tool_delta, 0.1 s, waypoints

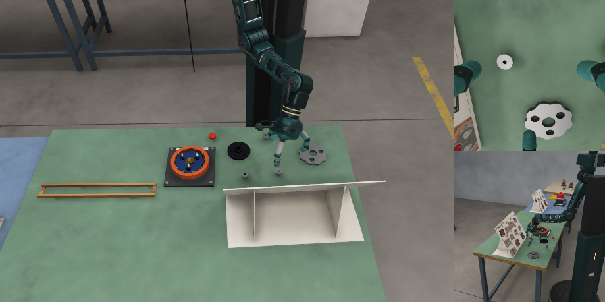R 160 966 797, -1 100 0, 45 0 89, 114, tips 0 -66 152, 56 33 153, -56 32 153. Base. Camera 1859, -3 77 64, 100 4 0

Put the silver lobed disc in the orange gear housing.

R421590516500499462501t500500500i500500500m500500500 B500500500
